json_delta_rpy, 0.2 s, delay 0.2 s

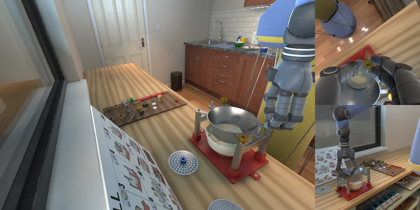R 560 130 177, 0 0 -100, 72 69 0, 15, tips 0 -20 176, 15 17 177, -15 18 177. Base. Camera 1030 261 455, -44 -75 -49, -84 54 -6

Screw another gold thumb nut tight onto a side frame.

{"arm": {"position": {"x": 0.0, "y": -0.8, "z": -0.7}, "rotation": {"roll": -0.1, "pitch": 0.0, "yaw": 13.9}, "grip": 0.13, "thumb": {"thumb_x": 0.0, "thumb_y": -4.1, "thumb_z": 0.3}, "index": {"index_x": 0.0, "index_y": 4.2, "index_z": 0.3}, "middle": {"middle_x": 0.0, "middle_y": 4.2, "middle_z": 0.1}}}
